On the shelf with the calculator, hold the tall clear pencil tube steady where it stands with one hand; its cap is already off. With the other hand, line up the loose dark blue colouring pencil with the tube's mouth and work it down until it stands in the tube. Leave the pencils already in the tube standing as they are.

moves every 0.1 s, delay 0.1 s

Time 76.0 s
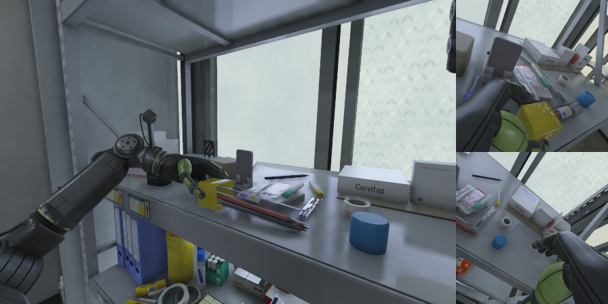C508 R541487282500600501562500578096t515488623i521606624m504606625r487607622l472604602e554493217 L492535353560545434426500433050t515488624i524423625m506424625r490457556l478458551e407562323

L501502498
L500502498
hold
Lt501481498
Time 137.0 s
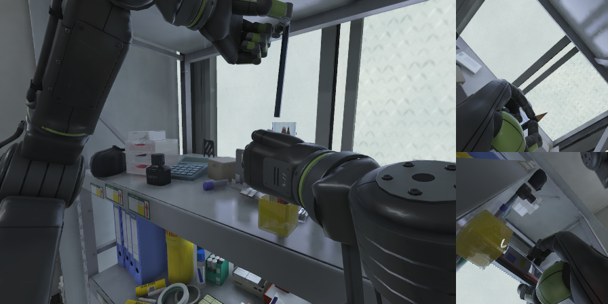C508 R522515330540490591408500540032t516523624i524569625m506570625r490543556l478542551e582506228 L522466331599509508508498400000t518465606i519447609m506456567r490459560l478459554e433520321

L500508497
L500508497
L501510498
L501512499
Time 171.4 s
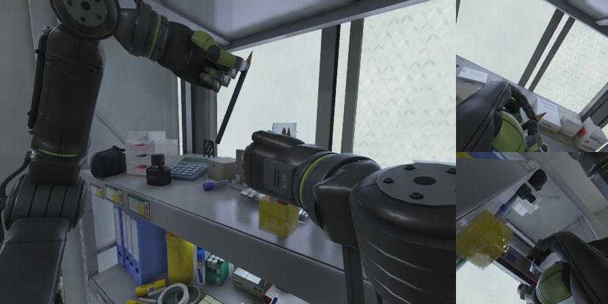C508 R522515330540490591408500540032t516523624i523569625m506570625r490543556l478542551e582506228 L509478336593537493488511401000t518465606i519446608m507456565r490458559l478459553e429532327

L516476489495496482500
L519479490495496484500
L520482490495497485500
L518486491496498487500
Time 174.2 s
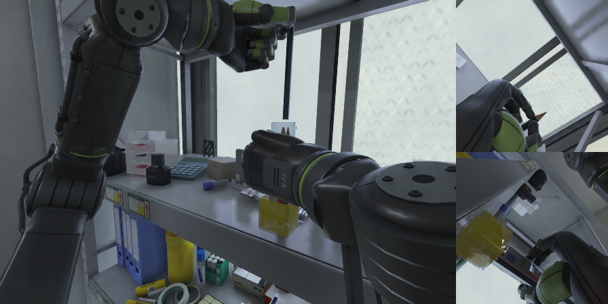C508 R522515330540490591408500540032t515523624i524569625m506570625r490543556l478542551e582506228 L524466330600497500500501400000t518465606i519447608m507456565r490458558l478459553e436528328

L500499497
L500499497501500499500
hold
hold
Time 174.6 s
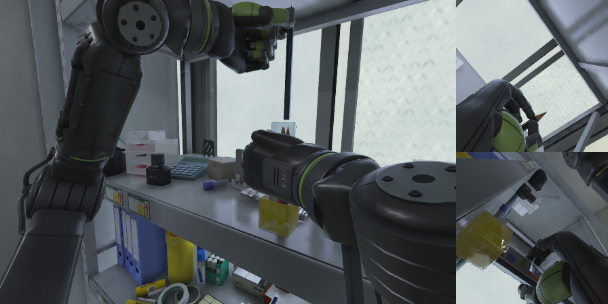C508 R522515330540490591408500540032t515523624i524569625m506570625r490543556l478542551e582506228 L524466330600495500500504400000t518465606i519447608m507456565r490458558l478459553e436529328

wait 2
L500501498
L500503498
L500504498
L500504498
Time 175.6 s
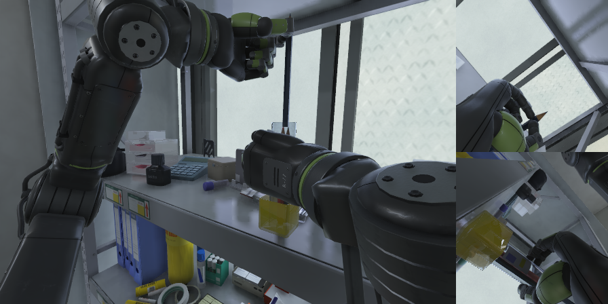C508 R522515330540490591408500540032t516523624i524569625m506570625r490543556l478542551e582506228 L524469330600494500501505400000t519465606i519447608m507456565r490458558l478459553e434532329

hold
hold
hold
hold
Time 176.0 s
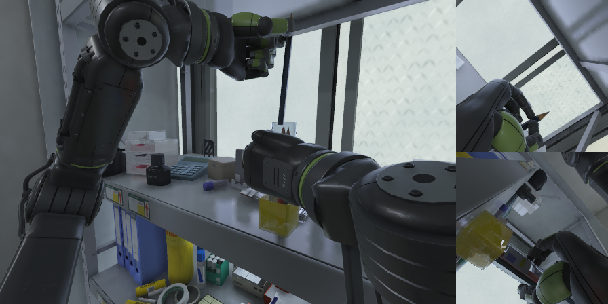C508 R522515330540490591408500540032t516523624i524569625m506570625r490543556l478542551e582506228 L524469330600495500500504400000t519465606i519447608m507456565r490458558l478459553e434531329

hold
L499498497
L498498498499501499500
L497499498
L497499498499500499500t499497499i501504497
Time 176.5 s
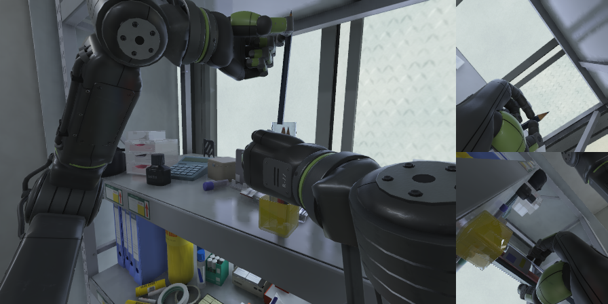C508 R522515330540490591408500540032t516523624i524569625m506570625r490543556l478542551e582506228 L523468330600494500500504400000t519465606i519447608m507456565r490458558l478459553e434532329

L498499498499500499500
L498499498499500499500
L499499498499500499500
hold
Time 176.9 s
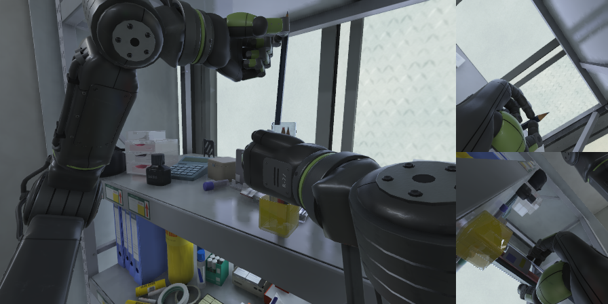C508 R522515330540490591408500540032t516523624i524569625m506570625r490543556l478542551e582506228 L522469330600492499500502400000t518465606i519447608m507456565r490458558l478459553e434532329

hold
L500500498
L500501498
L500502498
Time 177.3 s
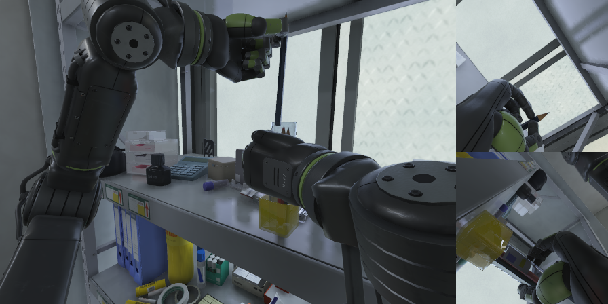C508 R522515330540490591408500540032t516523624i524569625m506570625r490543556l478542551e582506228 L522469330600492500500502400000t518465606i519447608m507456565r490458558l478459553e433532329

L500502498
L500503498
L501503497
L501503497
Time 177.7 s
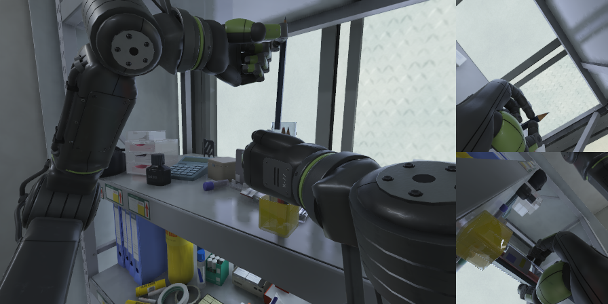C508 R522515330540490591408500540032t516523624i524569625m506570625r490543556l478542551e582506228 L522471330600492500500502400000t518465606i519447608m507456565r490458558l478459553e433533330

L500503498
L500504498
L500504498
L500505498
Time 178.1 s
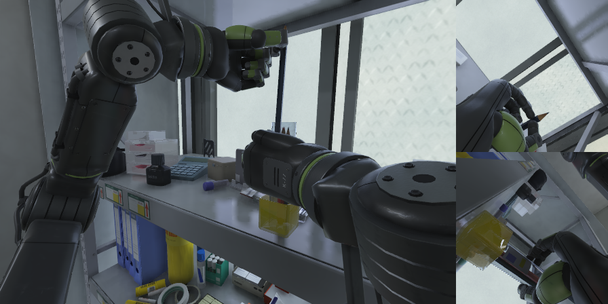C508 R522515330540490591408500540032t516523624i524569625m506570625r490543556l478542551e582506228 L522473330600492500500502400000t518465606i519447608m507456565r490458558l478459553e432535330

L500505498
L500505497
L501504497
L501503498
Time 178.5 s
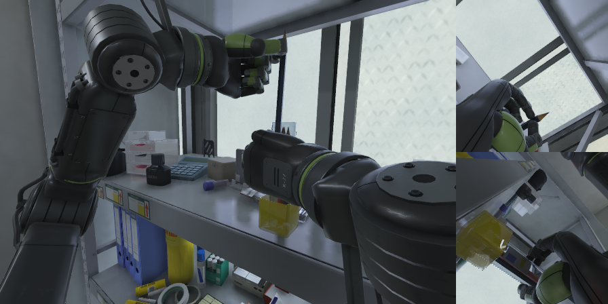C508 R522515330540490591408500540032t516523624i524569625m506570625r490543556l478542551e582506228 L522475330600492500500502400000t518465606i519447608m507456565r490458558l478459553e431536330

L500501498
hold
hold
hold
L500501498
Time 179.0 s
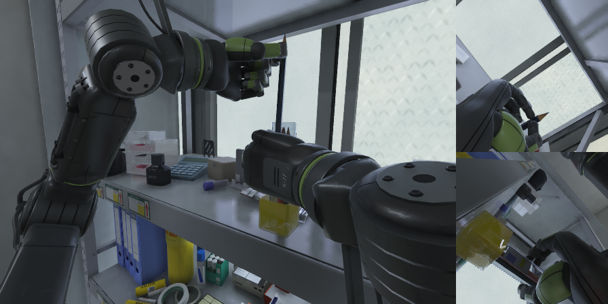C508 R522515330540490591408500540032t516523624i524569625m506570625r490543556l478542551e582506228 L522476330600492500500502400000t518465606i519447608m507456565r490458558l478459553e430537330

L500503498
L500505498
L500505498500501500500
L500504498500501499500
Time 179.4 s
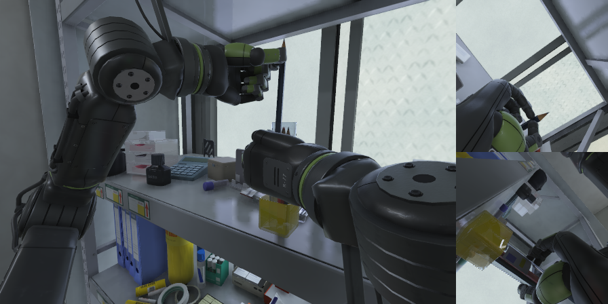C508 R522515330540490591408500540032t516523624i524569625m506570625r490543556l478542551e582506228 L522478330600492499500501400000t518465606i519447608m507456565r490458558l478459553e429538331

L500504498
L500504498
L500504498
Rt500511498 L500505498500501500500
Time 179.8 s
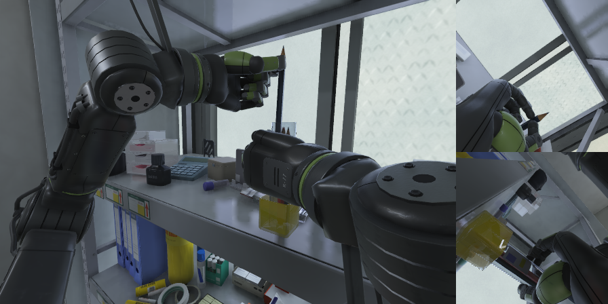C508 R522515330540490591408500540032t516523624i524569625m506570625r490543556l478542551e582506228 L521480331600491499499501400000t518465606i519447608m507456565r490458558l478459553e428540331

L500505498
L500504498
L500504498500500499500
L500504498
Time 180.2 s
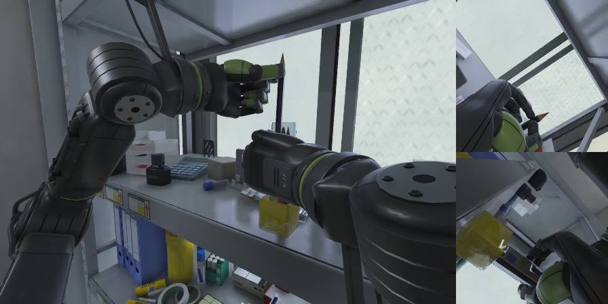C508 R522515330540490591408500540032t515523624i524569625m506570625r490543556l478542551e582506228 L521483331600491498498501400000t518465606i519447608m507456565r490458558l478459553e427542331

L500504498
L500505498500501500500
L500505498
L500504498
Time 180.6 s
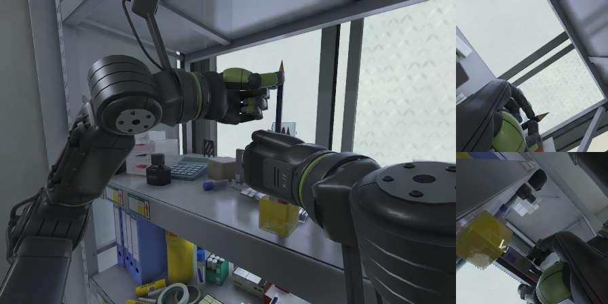C508 R522515330540490591408500540032t515523624i524569625m506570625r490543556l478542551e582506228 L521485331599490497497501400000t518465606i519447608m507456565r490458558l478459553e426544331

L500504498500500499500
L500505498e493504498
L500505498500501500500
L500504498
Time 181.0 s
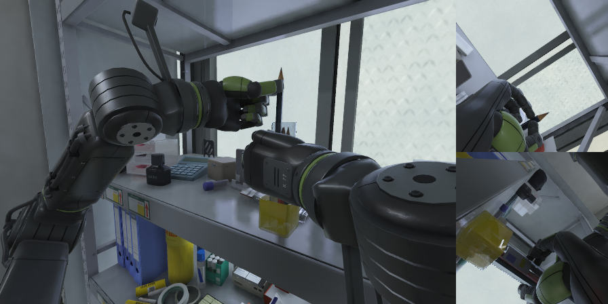C508 R522515330540490591408500540032t515523624i524569625m506570625r490543556l478542551e582506228 L521488331599489497497501400000t518465606i519447608m507456565r490458558l478459553e424545331

L500505498
L500505498500500499500
L500504498
L500504498
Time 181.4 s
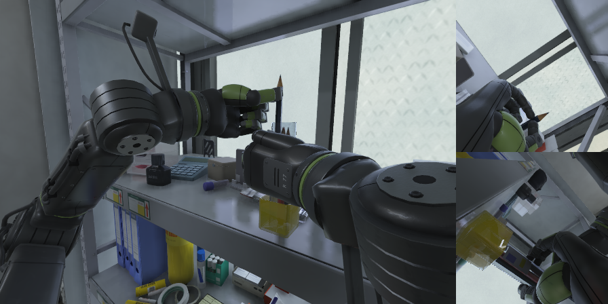C508 R522515330540490591408500540032t515523624i524569625m506570625r490543556l478542551e582506228 L521490331599488496496501400000t518465606i519447608m507456565r490458558l478459553e422547330

L500504498500501500500
L500505498
L500505498
L500504498500500499500
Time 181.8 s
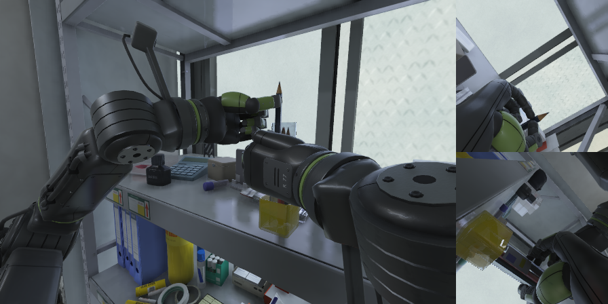C508 R522515330540490591408500540032t515523624i524569625m506570625r490543556l478542551e582506228 L521493331599488495495500400000t518465606i519447608m507456565r490458558l478459553e421549330

L500504498
L500504498499501500500
L500504498
hold
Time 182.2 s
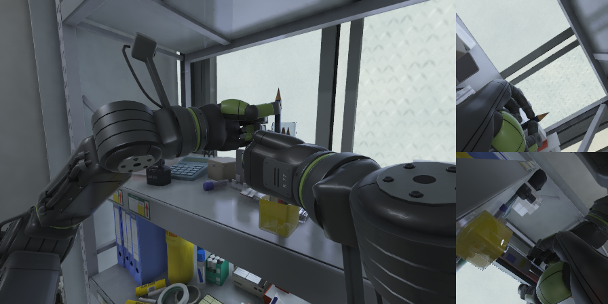C508 R522515330540490591408500540032t515523624i524569625m506570625r490543556l478542551e582506228 L521495331599487495495499400000t518465606i519447608m507456565r490458558l478459553e419551330

L501500498
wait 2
L500499497
Rt502511498 Lt500498499i501503498
L500498498t500499500i500501500
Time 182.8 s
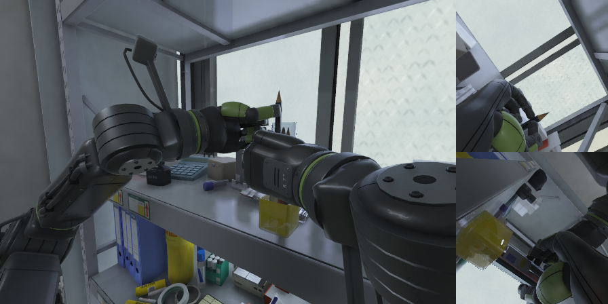C508 R522515330540490591408500540032t515523624i524569625m506570625r490543556l478542551e582506228 L521496331599487495495499400000t518465606i519447608m507456565r490458558l478459553e419551330

L500497498t500501500i500499500
L500497498t500503500i499497500
L499497498t500506500i499495500
L492496498t499515501i498482500m500500504r500502503l500500502
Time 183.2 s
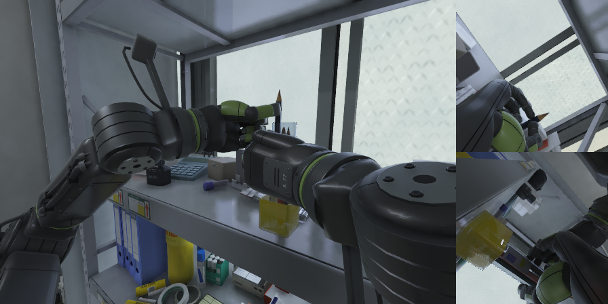C508 R522515330540490591408500540032t516523624i524569625m506570625r490543556l478542551e582506228 L521495331599487495495499400000t518466606i519445608m507456565r490458558l478459553e419551330

L483496499t498515501i498479500m500500502r500501504l500500503
L478496500501501501500m499500506r500500504l500500503
L478498502502503503500t498504499m499500506r500500503l500500503
L483504506503505506500
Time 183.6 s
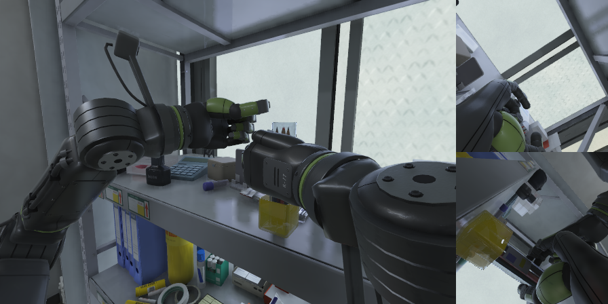C508 R522515330540490591408500540032t516523624i524569625m506570625r490543556l478542551e582506228 L514494331599488494494500400026t516482607i517425608m506456569r490459562l478460556e415553327

L489510509503508510500t500500499m500500502r500500502
L491512511504509512500t501500500r500500502l501500501
L491512511505510512500
L491513512505511513500r500501501
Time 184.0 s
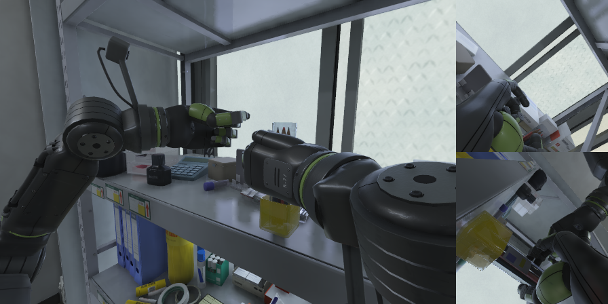C508 R522515330540490591408500540032t516523624i524569625m506570625r490543556l478542551e583506228 L508499335599501483483503401028t516483606i517423608m506456574r490459564l478460558e409558324

L491513512505510513500r500501501l500501501
L492513511505510513500
L492514511505511513500
L492514511505511513500
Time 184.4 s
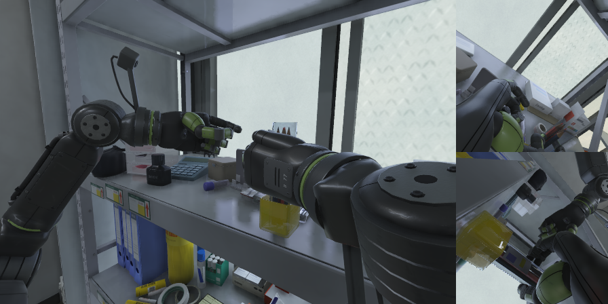C508 R522515330540490591408500540032t516523624i524569625m506570625r490543556l478542551e583506228 L504506341592522469467505406028t516483607i517423608m506456574r490460566l478461559e408560323

L492513511505510514500
L493513510505510514500
L493513510505510513500e508494505
L493512509505510512500
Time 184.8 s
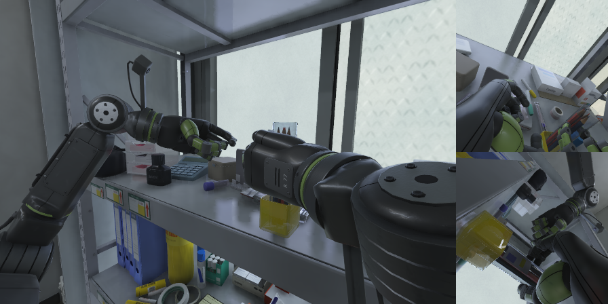C508 R522515330540490591408500540032t516523624i524569625m506570625r490543556l478542551e583506228 L500513346580542456451502413028t516483607i517423608m506456574r490460566l478461559e412558326

L493511508504509510500
L496508506503506508500
L498505504502504506500
L499502501
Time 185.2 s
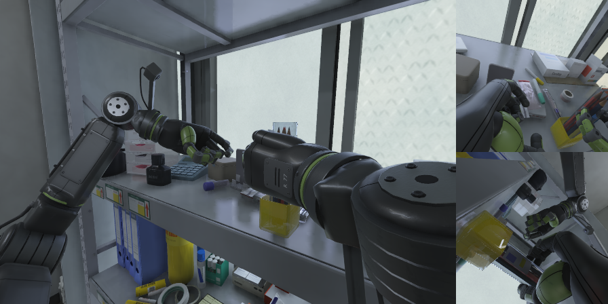C508 R522515330540490591408500540032t516523624i524569625m506570625r490543556l478542551e583506228 L496519350566556450440499420028t516483607i517423608m506456574r490460566l478461559e416555328

L500500498501501501500
hold
hold
hold
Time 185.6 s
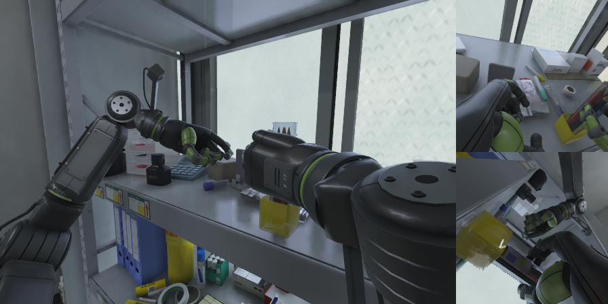C508 R522515330540490591408500540032t516523624i524569625m506570625r490543556l478542551e583506228 L496520351563558449438498422028t516483607i517423608m506456574r490460566l478461559e417555329

Lt501502504i500497506m500500505
Rt500511498 Lt503509512i501488514m499495523
Lt501519516i502478515m499472543
Lt497523511i504477508m500448542
Lt498518505i505489503m501446525
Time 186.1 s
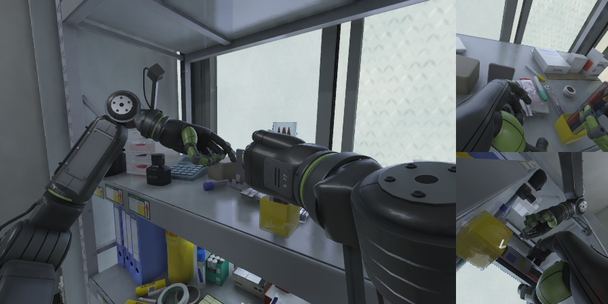C508 R522515330540490591408500540032t515523624i524569625m506570625r490543556l478542551e583506228 L496520351563558449438498421049t518493619i517408622m505450601r490460566l478461559e417555329

Lt499510500i505497500m501468506
Lt499504499i503499500m501485500
hold
hold
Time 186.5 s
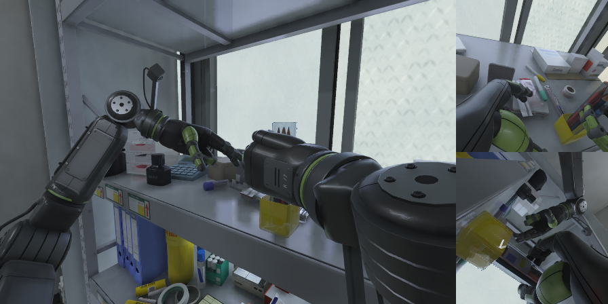C508 R522515330540490591408500540032t515523624i524569625m506570625r490543556l478542551e583506228 L496520351563558449438498421096t516511623i523395625m506397625r490460566l478461559e417555329

Lt500501500
hold
hold
L506502494t500488502i500510501m500511500
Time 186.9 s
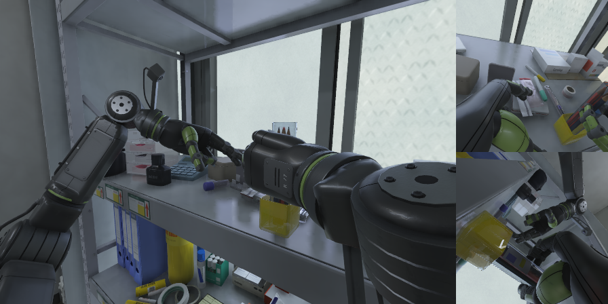C508 R522515330540490591408500540032t515523624i524569625m506570625r490543556l478542551e583506228 L496520351563558449438498421096t515513623i523394624m506394625r490460566l478461559e417555329

L513506490i500512501m500512500
L516508487t500487501i500513500m500512500
L517508486500499500500t500499500i500499500m500501500
L517508486t500495500i500501500m500502500r500500498l501500499
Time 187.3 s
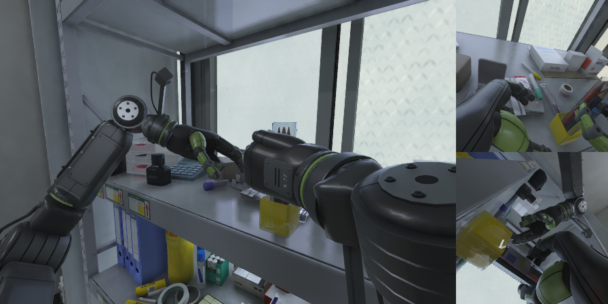C508 R522515330540490591408500540032t515523624i524569625m506570625r490543556l478542551e583506228 L501523347563558449438498421076t515499625i523408625m506407625r490460566l478461559e416556329

L517509486t500498500i500505500m500505500r499500500l501500500
L517509486i500504500m500505500r500500501
L516508487t500498500i500503500m500503500r500500501l500500501
L514507488t500499500
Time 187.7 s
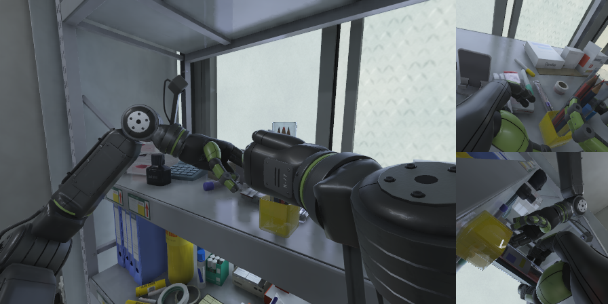C508 R522515330540490591408500540032t515523624i524569625m506570625r490543556l478542551e582506228 L509528342563558449439498421072t515497625i523410626m506411625r490460566l479461559e416557329

L512506489t500495500i500503500m500503500r500499498l500500498
L510504490t500501500i501500500m500501500r500499500l500501500
L509504491t500496500i500503500m500503500r500500499l500500499
L510504491t500501500i500501500m500500499r500501501l500500501
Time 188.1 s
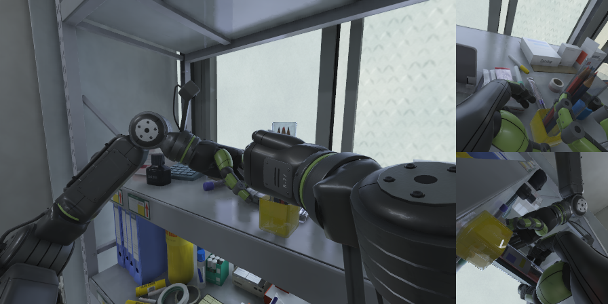C508 R522515330540490591408500540032t515523624i524569625m506570625r490543556l478542551e582506228 L514530338563558450439498421067t515495625i524412626m506413625r490459565l479461559e417558330

L510504491t500496500i500503500m500502500r500500499l500499499
L509504491t500501499i500498500m500498500r500500501l500500501
L509503491e500496499
L509503491e501497500
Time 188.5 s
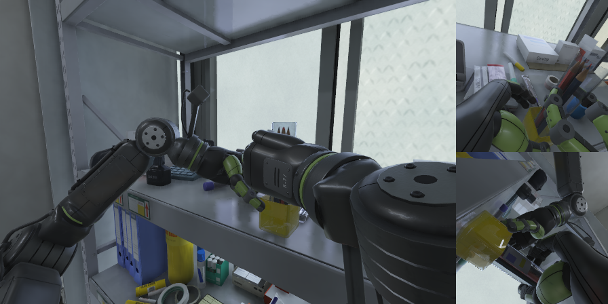C508 R522515330540490591408500540032t515523624i524569625m506570625r490543556l478542551e582506228 L518533335563558449439498421065t515493624i524413626m506413625r490460565l478461559e418558330

L508502492499500500500t500501500
L505502494
hold
hold
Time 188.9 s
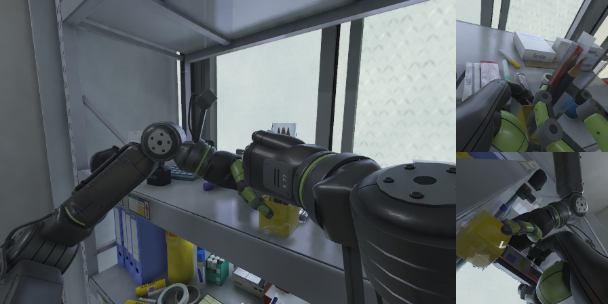C508 R522515330540490591408500540032t515523624i524569625m506570625r490543556l478542551e582506228 L521534333563558449439497421068t515495624i523412626m506412625r490460566l478461559e418557331

hold
Lt500494500i500504500m500505500
hold
Lt500495500i500504500m500505500
Lt500495500i500505500m500505500
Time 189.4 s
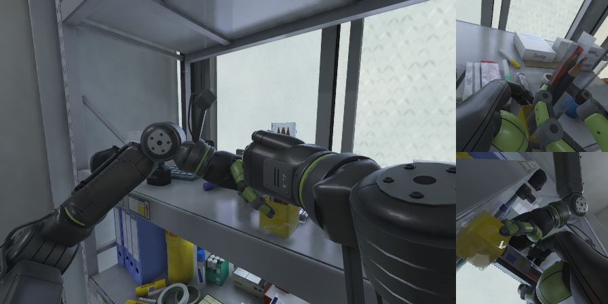C508 R522515330540490591408500540032t515523624i524569625m506570625r490543556l478542551e582506228 L521534333563558449439497421059t515490624i523415625m506416625r490460566l478461559e418557331

Rt502511498 Lm500505500
Lt500501500i500505500m500505500
Li500505500m501500500
Li500505500m500499500
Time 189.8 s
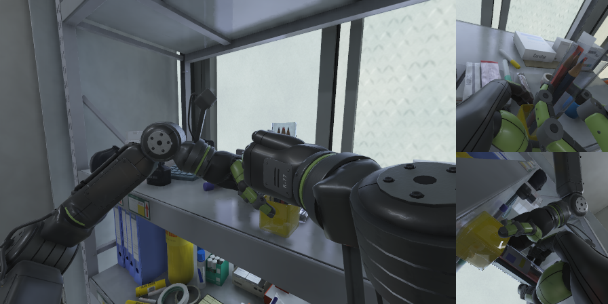C508 R522515330540490591408500540032t516523624i524569625m506570625r490543556l478542551e582506228 L521534333563558449439497421053t515489624i523421626m506421625r490460566l478461559e418557331

Li500505500m500499500
Lt500493500i500502500m500504500r500500499
Lt501486499i500505499m500507499r500500497l501500498
Lt501480498i499507499m500509498
Lt501482498i499509498r500500497l501499497
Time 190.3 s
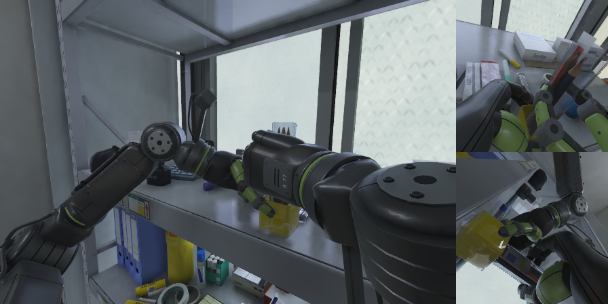C508 R522515330540490591408500540032t516523624i524569625m506570625r490543556l478542551e582506228 L521534333563558449439497421050t515488624i524423626m507422625r490460565l478461559e418557331

Lt501482497i499511498m499509498r500500497
Lr500500497l501500498
Lr500500497l500500498
hold
Rt501508498i499496499m500497499 Lr500499497l500500498
Rt500503500i500499500m500499500
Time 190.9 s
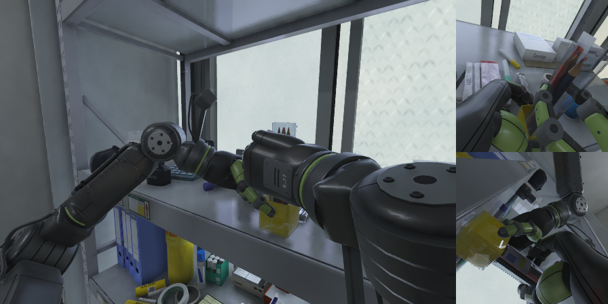C508 R522515330540490591408500540032t516523624i524569625m506570625r490543556l478542551e582506228 L521534333563558449439497421049t515487624i524424625m506423625r490460559l479460554e418557331

Rt500499500i500501500m500501500 Ll500499498
R500499497t500497500i500503500m500503500 Lr499499498l500499498
Rt500495500i500505500m500505500
Rt500490500i500511500m500510500r500500503l501498502
Rt500492500i500509500m500508500r500499504l500499503 Lt501481498r500498499l500499499
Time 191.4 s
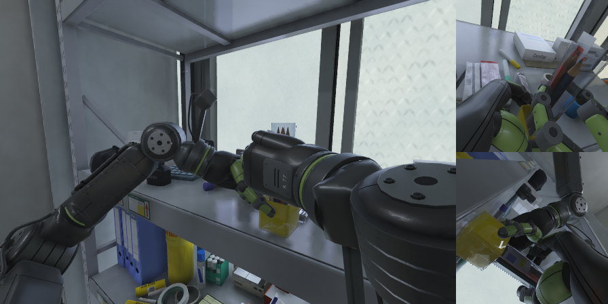C508 R522515330540490591408500540041t515518625i524574626m506575625r490543556l478542551e582506228 L521534333563558449439497421049t515487624i524424625m506423625r490458556l478459552e418557331

Rt500496500r500498507l500499504
Ri500501500r500499504
Rr500501503l501498504
Rr500500502
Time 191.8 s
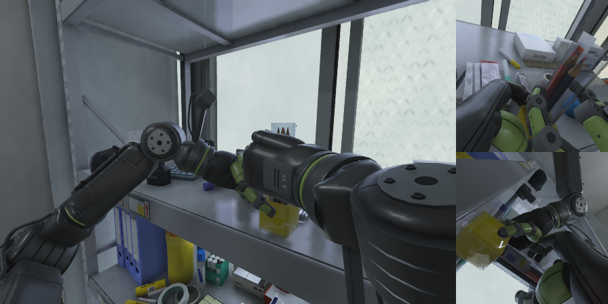C508 R522515330540490591408500540054t515512625i524581626m506581625r490541563l478540556e582506228 L521534333563558449439497421049t515487624i524424625m506423625r490457556l478458551e418557331

Rr500500502l501499503
hold
R500499497r500499501
R499499495r500499501l500500501
R496499490
